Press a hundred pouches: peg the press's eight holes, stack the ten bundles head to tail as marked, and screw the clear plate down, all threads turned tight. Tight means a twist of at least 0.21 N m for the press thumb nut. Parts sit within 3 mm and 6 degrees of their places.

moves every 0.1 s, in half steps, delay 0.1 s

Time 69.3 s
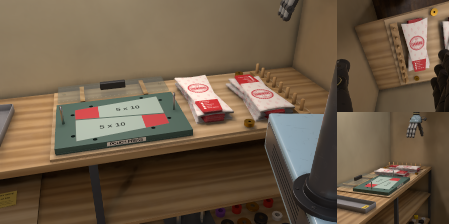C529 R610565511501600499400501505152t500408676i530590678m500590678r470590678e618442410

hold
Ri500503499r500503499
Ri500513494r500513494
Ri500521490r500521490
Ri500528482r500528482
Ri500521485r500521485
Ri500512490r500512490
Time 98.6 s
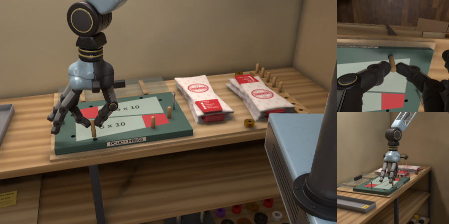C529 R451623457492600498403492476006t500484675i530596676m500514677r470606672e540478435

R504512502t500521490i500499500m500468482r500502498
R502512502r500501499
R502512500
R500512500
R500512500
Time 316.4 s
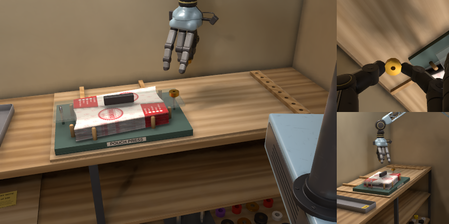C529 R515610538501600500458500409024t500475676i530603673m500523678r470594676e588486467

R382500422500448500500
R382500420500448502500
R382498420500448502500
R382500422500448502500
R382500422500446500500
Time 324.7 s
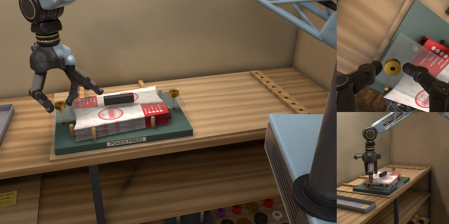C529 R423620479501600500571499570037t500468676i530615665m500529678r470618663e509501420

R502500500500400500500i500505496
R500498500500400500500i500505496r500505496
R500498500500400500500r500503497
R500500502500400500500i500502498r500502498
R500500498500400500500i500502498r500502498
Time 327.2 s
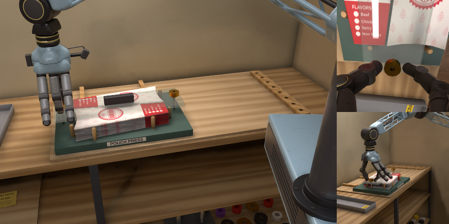C529 R423621479501600501533501405037t500468676i530623659m500529678r470622659e528511452

R500500502500424500500t500505500m500495500r500503497
R500500500500460500500t500503499i500502498m500497499r500503497
R500498498t500505498i500499500m500494498r500500499
Rt500507497i500495504m500489496r500496503
Rt500508497i500493506r500493505
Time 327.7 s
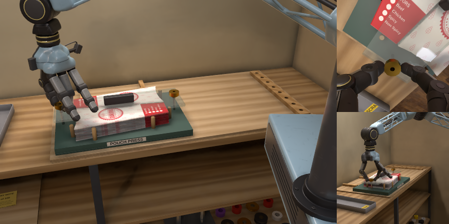C529 R423621479501600501575500434027t500473676i530621661m500523678r470620661e530514455

Rt500509497i500494505m500488496r500494505
Ri500495503r500496503
R500498500500506500500i500495503r500499501
R500498500500536500500
R500498498500570500500
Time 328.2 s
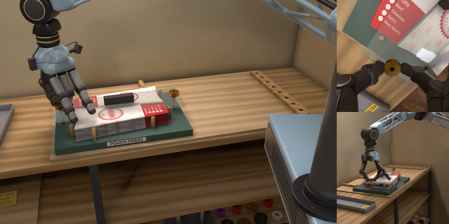C529 R423621479501600501574500433025t500474676i530607671m500522677r470610669e530514455

R500498498500590500500e491486485
R500498498500596500500i500505497r500499500
R500498500500596500500
R500498500500598500500
R500498500500598500500
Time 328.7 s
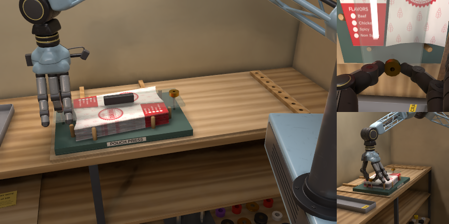C529 R423621479501600501511500401025t500474675i530605672m500522677r470604672e527511451

R500498500500596500500
R500498500500596500500
R500498500500596500500
R500498500500598500500
R500498500500598500500
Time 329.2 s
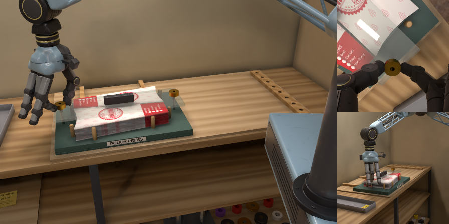C529 R423621479501600500433501426025t500474675i530608670m500522677r470601674e524507446

R500498500500598500500
R500498500500596500500
R500498502500596500500
R500498502500596500500
R502498502500596500500
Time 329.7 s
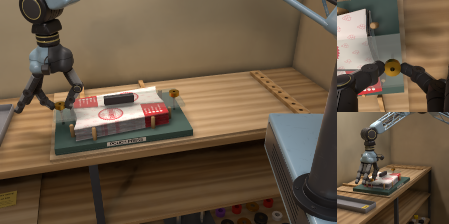C529 R423621479501600499400501501024t500474675i530608670m500522677r470601674e520504439

R502498500500598500500
R502498500500598500500e488492477
R500498500500600498500
R502498500500600498500
R502498500500600500500
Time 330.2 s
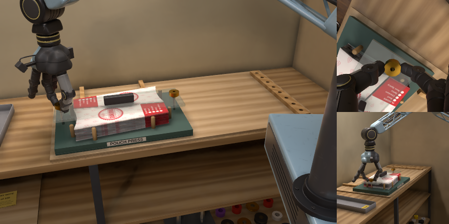C529 R423621479500600499435501576025t500474675i530608670m500522677r470601674e517502433

R502498500500600500500
R502498500500602500500
R502498500500602500500
R502498500502600500500t500506499m500493498r500504497
R502498500500600500500t500501500m500498500r500501499
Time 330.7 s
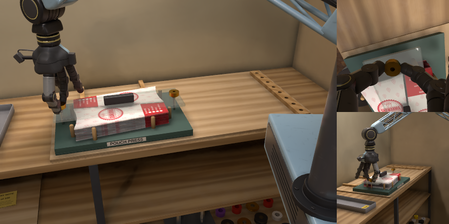C529 R423621479500600500518500598025t500474675i530608670m500522677r470601674e512501426

R502498500500600500500t500499500m500501500r500501500
R502498500500574500500
Rt500499499m500501499
Rm500501500
R502500500500500500500t500497500i500503498m500504500r500505497
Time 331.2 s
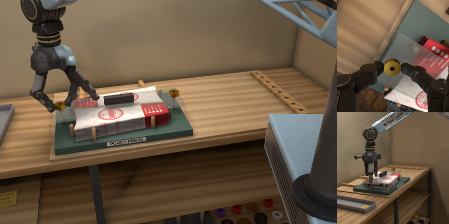C529 R423621479500600500575500566028t500472676i530608670m500524678r470601675e509501420

Rt500497500
Rt500497500m500503500
Rt500499500i500506496r500508495
R500500500500488498500i500507495m500501500r500510493
R500500500500452498500i500510492r500513490
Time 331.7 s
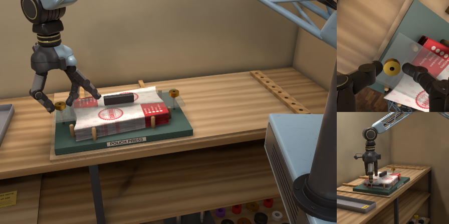C529 R424621479500600500576500566035t500469676i530611668m500527677r470606671e509501420

R498500500500420498500i500509492r500512490
R500498500500402500500
R500498500500400500500i500506495r500507494
R500498500500398500500
R500500500500398500500
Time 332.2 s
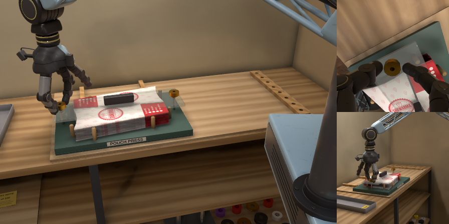C529 R423621479501600501522499598036t500469676i530622659m500528678r470622659e512501425

R500500498500400500500
R502500500500400500500r500501499
R500498500498400500500
R500500500498400500500
R500500500500402500500
